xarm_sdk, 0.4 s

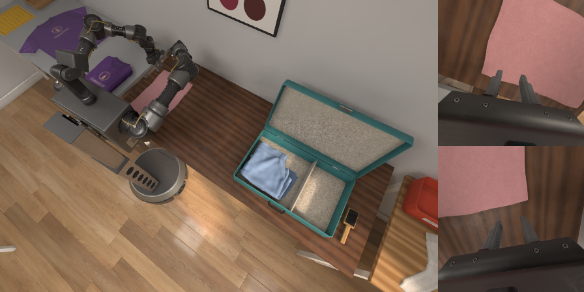R 617 -94 144, 0 10 -99, 100 -2 0, 39. L 602 149 146, 1 -12 -99, -99 -13 0, 37. Base. Camera -114 -833 1261, 33 23 -92, 51 -86 -3
right.set_servo_cartesian([616.7, -93.9, 143.9, -179.8, -5.9, 88.9])
right.set_gripper_position(305)
left.set_servo_cartesian([601.5, 148.7, 146.2, 179.8, -7.1, -82.5])
left.set_gripper_position(284)
base.move(0.0, 0.0, 0.0)

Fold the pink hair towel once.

right.set_servo_cartesian([661.1, -51.4, 98.5, -179.9, -5.9, 86.7])
right.set_gripper_position(274)
left.set_servo_cartesian([664.7, 179.1, 99.6, 179.8, -6.4, -91.5])
left.set_gripper_position(260)
